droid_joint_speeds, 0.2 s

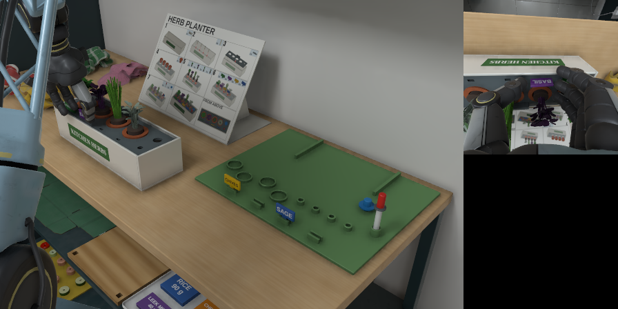R joints -10 38 27 92 -34 46 -10, 751 346 131, 24 0 -97, 45 89 11, 54, tips 0 -39 176, 30 38 178, 0 38 178, -30 37 178. Torso joints 504. Base. Camera -190 -374 662, 81 27 -51, 31 -95 0

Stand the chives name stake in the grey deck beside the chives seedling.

[0.07, -0.24, 0.08, 0.12, 0.11, 0.10, -0.05, 0.65, 0.000, 0.000, 0.000, 0.000, -0.005, 0.000, 0.000, 0.000, 0.000, 0.000, 0.000, 0.000, 0.000, 0.000, 0.000, 0.00]
